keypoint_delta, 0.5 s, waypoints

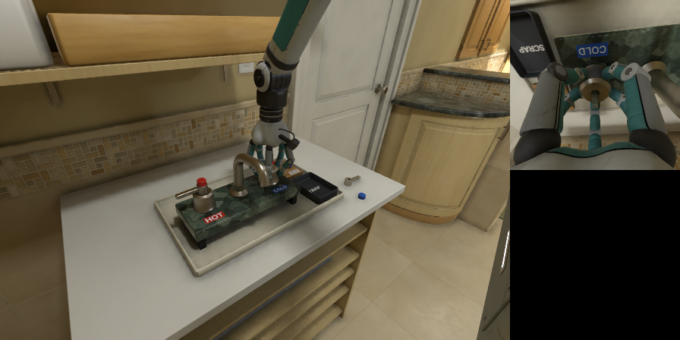R 41 361 618, 0 100 0, -91 0 41, 44, tips 0 -31 147, 31 -10 147, 18 25 147, -17 24 147, -29 -9 147. Base. Camera 469, 0 51 86, 100 0 0

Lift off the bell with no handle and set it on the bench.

R500485500484499507515499493t500513495i483505493m490486492r511484491l515505493 B500500500
